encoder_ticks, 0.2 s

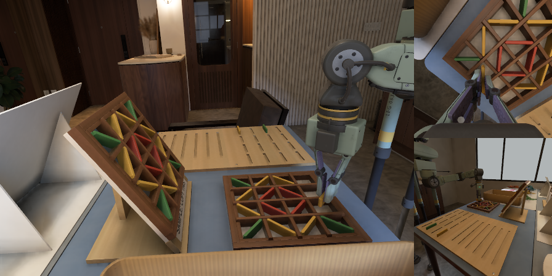R joints -74 96 81 113 81 96 113, 652 132 59, 0 1 -100, 46 -89 -1, 6. Torso joints 590. Base. Camera 1001 452 354, -28 -88 -38, -94 33 -5
1205,3141,2969,3337,2968,3144,3329,6,590,0,0,2048

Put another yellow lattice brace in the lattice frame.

1203,3137,2973,3340,2976,3138,3329,0,590,0,0,2048
